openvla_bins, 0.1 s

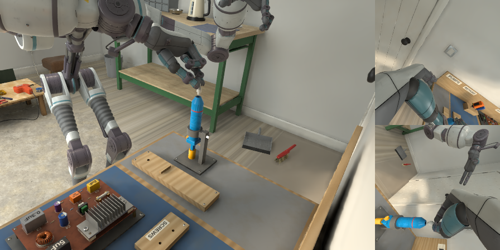R 26 -116 673, 57 82 -3, 66 -44 61, 0, tips 22 48 153, 25 68 154, 9 56 81. L 176 -349 801, -45 73 -52, -88 -46 12, 119, tips 21 14 152, 30 -130 154, 6 -130 154. Camera 488, 8 -86 -50

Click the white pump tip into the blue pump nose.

128 128 128 128 128 128 0 128 128 128 128 128 128 128 128 128 128 128 128 128 128 128 255 128 128 128 128 128 128 128 128 128
